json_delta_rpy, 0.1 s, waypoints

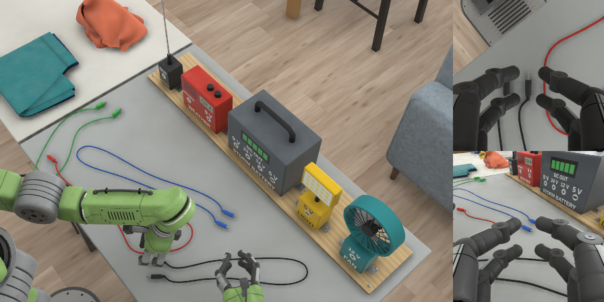R 518 -305 135, 49 83 -27, 86 -51 0, 15, tips 18 -15 146, 18 16 147, -18 15 147, -18 -16 147. L 380 -125 79, -26 22 -94, 63 78 1, 20, tips 18 18 147, 18 -18 146, -18 -18 146, -18 18 146. Base. Camera 182 -676 1331, 36 44 -82, 77 -64 0

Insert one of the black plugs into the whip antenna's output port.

{"right": {"position": {"x": -0.8, "y": -1.1, "z": -0.5}, "rotation": {"roll": 0.0, "pitch": 0.4, "yaw": 0.3}, "thumb": {"thumb_x": 0.0, "thumb_y": -0.2, "thumb_z": 0.1}, "index": {"index_x": 0.0, "index_y": 0.3, "index_z": -0.4}, "middle": {"middle_x": 0.0, "middle_y": 0.3, "middle_z": 0.1}, "ring": {"ring_x": 0.0, "ring_y": 0.0, "ring_z": -0.3}}, "left": {"position": {"x": 1.2, "y": -0.3, "z": -31.2}, "rotation": {"roll": 0.1, "pitch": 0.0, "yaw": 0.0}, "thumb": {"thumb_x": 0.0, "thumb_y": -0.4, "thumb_z": -0.7}, "index": {"index_x": 0.0, "index_y": -0.3, "index_z": 0.1}, "middle": {"middle_x": 0.0, "middle_y": 0.1, "middle_z": 0.1}, "ring": {"ring_x": 0.0, "ring_y": -0.1, "ring_z": 0.1}}, "base": {"forward": 0.0, "left": 0.5, "turn_left": 0.0}}
